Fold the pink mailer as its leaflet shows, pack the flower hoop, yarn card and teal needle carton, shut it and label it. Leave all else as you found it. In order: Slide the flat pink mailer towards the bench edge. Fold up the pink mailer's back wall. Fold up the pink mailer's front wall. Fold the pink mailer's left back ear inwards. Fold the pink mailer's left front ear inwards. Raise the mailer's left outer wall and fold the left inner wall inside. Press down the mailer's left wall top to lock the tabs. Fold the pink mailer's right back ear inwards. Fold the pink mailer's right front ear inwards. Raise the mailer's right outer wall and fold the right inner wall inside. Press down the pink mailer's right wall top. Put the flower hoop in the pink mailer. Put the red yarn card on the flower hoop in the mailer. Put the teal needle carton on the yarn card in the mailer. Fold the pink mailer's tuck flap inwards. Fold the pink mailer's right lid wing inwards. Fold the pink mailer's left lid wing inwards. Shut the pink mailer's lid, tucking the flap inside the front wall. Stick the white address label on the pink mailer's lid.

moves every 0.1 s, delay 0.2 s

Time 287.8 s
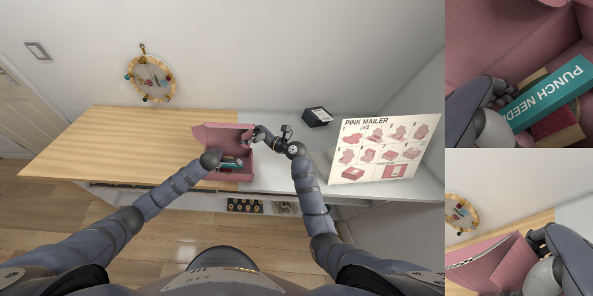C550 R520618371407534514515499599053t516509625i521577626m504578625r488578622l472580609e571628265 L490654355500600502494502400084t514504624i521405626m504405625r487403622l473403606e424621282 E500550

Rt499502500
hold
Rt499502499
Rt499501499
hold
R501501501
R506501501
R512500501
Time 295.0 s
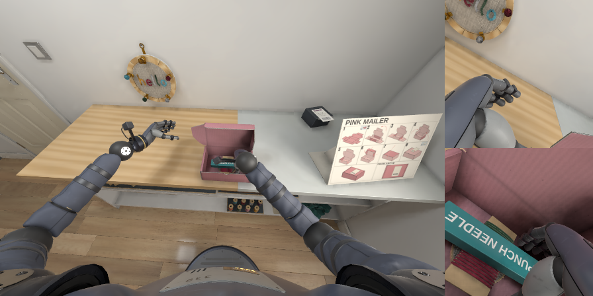C550 R514653352500600502506498600084t515497625i521596626m504596625r488597622l473595607e568626271 L441616377588534532534500406084t515503625i521404626m504404625r487403622l473403606e380603263 E500550

R500507500
R500508499t500501500
R500509499
Rt500502500 L500501501
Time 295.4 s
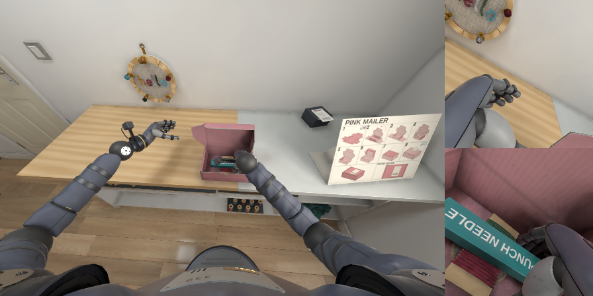C550 R514654353500600502506498600085t515496624i521596626m504596625r488597622l473595607e568626272 L441616377588534532534500406084t515503625i521404626m504404625r487403622l473403606e380603263 E500550

hold
Rt501503501
Rt501504501
Rm501502501
hold
Rt501504501 L499501502
Rt501505501
hold
Rt502505501
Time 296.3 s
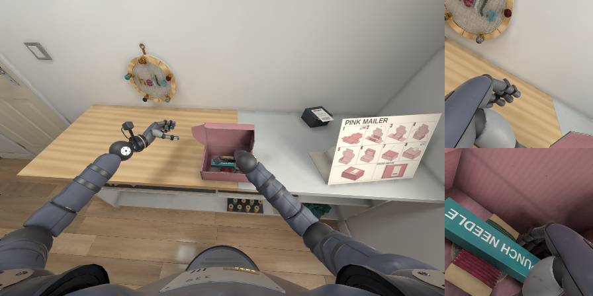C550 R514654353500600502506498600085t514496624i521596626m504596625r488597622l473596607e568626272 L440616377588534532534500406084t515503625i521404626m504404625r487403622l473403606e380603264 E500550

Rm502502500
L504504510499498499500t500492500i500508500m500505500r500508500l500508504
Rt502506501 L510509525499495498500t500490500i500510500r500511500
L516513534499494498500t500495500i500504500m500505500r500504500
L519514534499494499500t500497500i500504500m500505500r500504500
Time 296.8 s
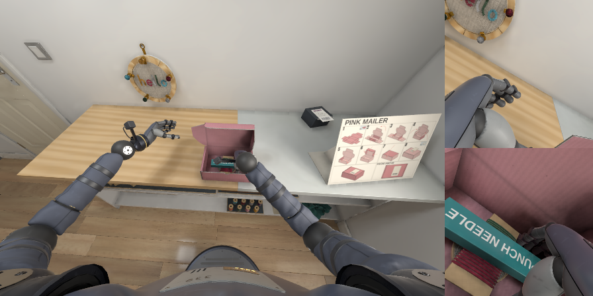C550 R514654353500600502506498600085t514496624i521596626m505597625r488597622l473596607e568626272 L442618382588533535537499407073t515497625i521410626m504408625r487410622l472408608e384606267 E500550

Rm500501501 L525511524499498499500t500501500i500499500m500501500
L534505509499504499500t500490500i500505500m500502500
L532501497500507500500t500498500i500501500m500503500
L521500489500507500500t500491500i500505500m500504500
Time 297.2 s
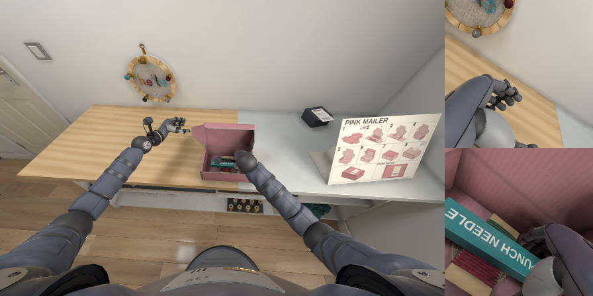C550 R514654353500600502506498600085t514496624i521596626m504597625r488597622l473596607e568626272 L456622391588532535537497407063t515491625i521414626m504411625r487413622l473412609e396611276 E500550

Rt503507501 L509500484502507500500t499503500i500499500m500502500
L503500481505508500500i500499500
L502500481507508500500t499506499
L504501481508507500500t500505499
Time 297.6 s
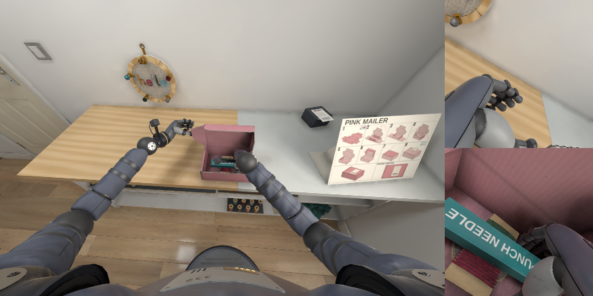C550 R514654353500600502506498600085t514496624i521596626m504597625r488597622l473596607e568626272 L460621385591531527528501404060t515489625i521414626m504414625r487413622l473412610e393610275 E500550

L506502482507507500500
L509502483507508500500t500504500
Rt503508501 L512502484506509500500t500504500
Rm500501501 L515502486504509500500
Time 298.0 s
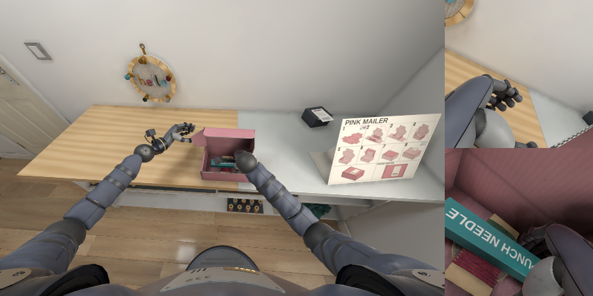C550 R514654353500600502506498600085t514496624i521596626m504597625r488597622l473596607e568626272 L463621375594528519516513402062t515491624i521414626m504414625r487413622l473412610e393613268 E500550

L517502490501508501500
Rm500500501 L520502495497507501500t501506500
Rt504508501 L521501499494506501500t501507500e496491515
L521500502493505502500
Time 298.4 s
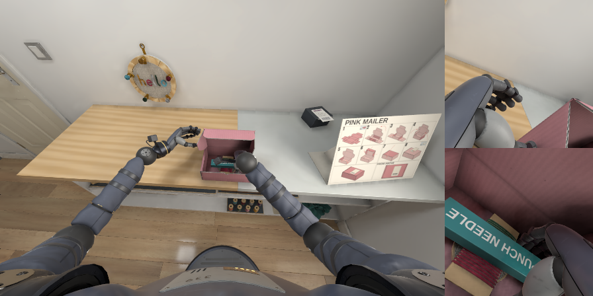C550 R514654353500600502506498600085t514497624i521596626m504597626r488597622l473596607e568626272 L470622371595529509505514401062t514491624i521414626m504414625r487413622l473412610e396615269 E500550

L521500506493503502500t502504500
L520500509492501501500
Rm499500500 L516500508494500500500t502500500
Rt504509501
